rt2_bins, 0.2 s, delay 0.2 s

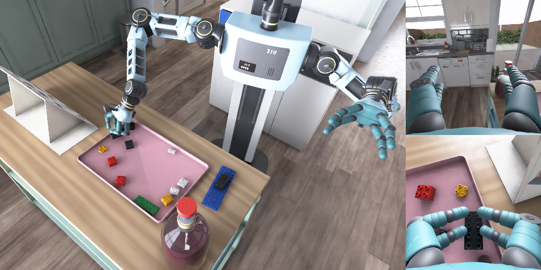R 454 -499 824, 49 -34 -80, -57 -82 0, 11, tips 19 -14 107, 19 13 107, -19 18 109, -19 -18 109. L 528 290 1215, 95 -30 -7, -30 -95 -6, 112, tips 19 66 131, 19 -66 131, -19 -66 131, -19 66 131. Base. Camera 1054 50 1660, -65 -17 -74, -32 94 6

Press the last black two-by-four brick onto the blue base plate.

0 139 164 133 127 128 137 231 128 128 128 128 128 128 128 128 128 128 128 128 128 128 128 128 128 128 0 128 128 128 128 128 128 128 128 128 128 128 128 128 128 128
